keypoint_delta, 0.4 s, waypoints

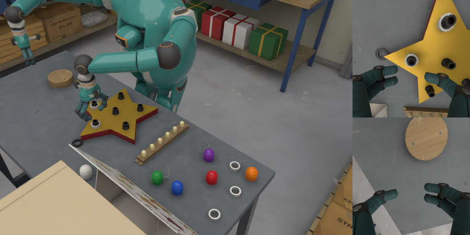R -690 825 1330, 0 100 -1, 53 -1 -85, 48, tips 0 -34 132, 12 32 131, -12 31 130. L -316 851 984, 1 100 0, 62 -1 78, 48, tips 0 33 129, 12 -32 131, -12 -32 130. Base. Camera 948, 1 66 75, 100 -1 0

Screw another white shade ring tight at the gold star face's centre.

R501500498501500497497500505t500501497i500500500m500501500 L500501498498500497504500505t500500500i500499500m500500500 B520532524
